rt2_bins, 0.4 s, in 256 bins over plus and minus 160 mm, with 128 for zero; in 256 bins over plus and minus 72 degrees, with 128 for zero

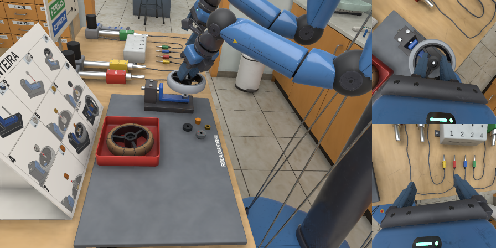R 474 -430 162, 40 -22 -89, 10 -96 28, 94. L 501 -164 131, 27 -46 -85, -86 -51 0, 33. Camera 617 651 532, -13 -80 -59, -99 9 10

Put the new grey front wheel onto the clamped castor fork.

0 128 128 128 128 128 128 0 128 127 124 128 128 128 255
